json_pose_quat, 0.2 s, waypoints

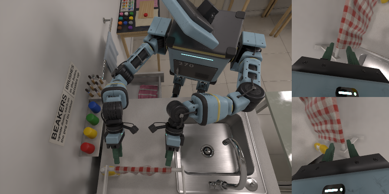R 739 -190 1263, 73 26 -64, 60 22 77, 40. L 676 7 1260, 77 7 -64, -61 -22 -76, 40. Base. Camera 746 21 1975, -38 -25 -89, -35 93 -11
{"right": {"position": [0.739, -0.190, 1.263], "rotation": [0.246, 0.519, 0.741, 0.348], "gripper": 0.040}, "left": {"position": [0.676, 0.007, 1.260], "rotation": [0.289, -0.716, 0.553, -0.312], "gripper": 0.040}, "base": [0.000, 0.000, 0.000]}

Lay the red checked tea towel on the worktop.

{"right": {"position": [0.757, -0.185, 1.251], "rotation": [0.247, 0.519, 0.740, 0.349]}, "left": {"position": [0.689, 0.007, 1.250], "rotation": [0.288, -0.716, 0.552, -0.316]}}
